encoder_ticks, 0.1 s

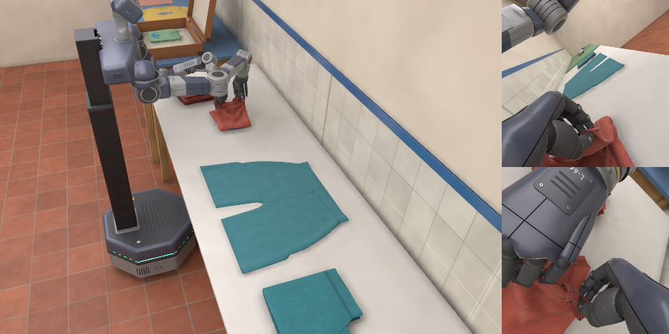R joints 0 88 -89 45 97 -79 -45, 565 26 109, 0 -39 -92, 0 92 -39, 2, tips 17 41 123, 21 58 125, 4 58 125, -13 53 122, -28 55 110. L joints 37 41 -55 91 87 -82 -57, 445 26 112, 0 -39 -92, 1 92 -39, 0, tips 15 -42 123, 22 -56 125, 4 -57 125, -12 -52 122, -28 -54 110. Torso joints 542. Base. Camera -56 -1881 1226, 27 74 -62, 94 -33 1
2042,3044,1038,2560,3157,1152,1532,2,17,41,123,21,58,125,4,58,125,-13,53,122,-28,55,110,2469,2510,1427,3086,3042,1115,1395,0,15,-42,123,22,-56,125,4,-57,125,-12,-52,122,-28,-54,110,542,0,0,2048

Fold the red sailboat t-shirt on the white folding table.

2009,3040,1010,2529,3166,1168,1534,0,17,52,118,21,50,122,4,53,123,-13,53,122,-28,56,110,2496,2484,1425,3073,3047,1104,1352,0,16,-53,118,21,-49,122,5,-53,123,-12,-52,121,-28,-55,110,542,0,0,2048
